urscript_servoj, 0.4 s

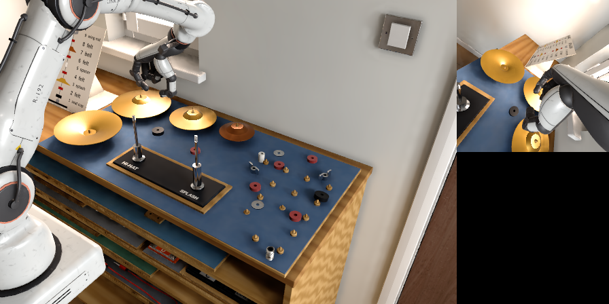R joints -3 35 80 18 83 -129, 659 174 148, 0 3 -100, -2 100 3, 26, tips 24 34 155, 24 99 156, 9 62 106, -14 57 93, -30 55 85. Torso joints 484. Base. Camera -180 -644 752, 68 45 -58, 56 -83 2
servoj([-0.0526, 0.6057, 1.3974, 0.3150, 1.4431, -2.2496])
rq_move(207)
set_thumb([0.024, 0.034, 0.155])
set_index([0.024, 0.099, 0.156])
set_middle([0.009, 0.062, 0.106])
set_ring([-0.014, 0.057, 0.093])
set_little([-0.030, 0.055, 0.085])
set_torso([0.484])
set_base([0.000, 0.000, 0.0000])

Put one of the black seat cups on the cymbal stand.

servoj([-0.0524, 0.6017, 1.3930, 0.3081, 1.4522, -2.2461])
set_thumb([0.024, 0.033, 0.155])
set_index([0.024, 0.100, 0.157])
set_ring([-0.014, 0.057, 0.094])
set_torso([0.465])
set_base([0.000, 0.000, -0.0001])
